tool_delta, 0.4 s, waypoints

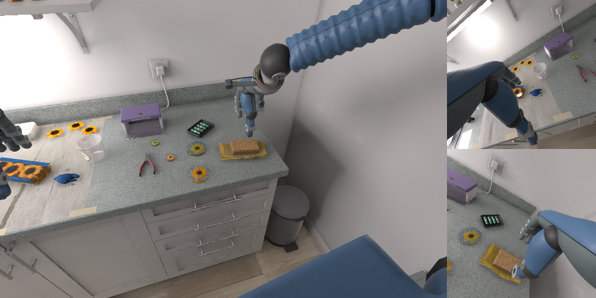R 84 473 704, -1 100 3, -12 -3 99, 89, tips 26 17 198, 42 132 200, 11 132 199, -18 64 106. L -544 410 413, 0 100 0, 39 0 -92, 154, tips 26 17 196, 37 -167 198, 7 -168 200, -22 -169 194. Camera 624, 0 66 76, 100 0 0

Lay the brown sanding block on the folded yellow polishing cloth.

done
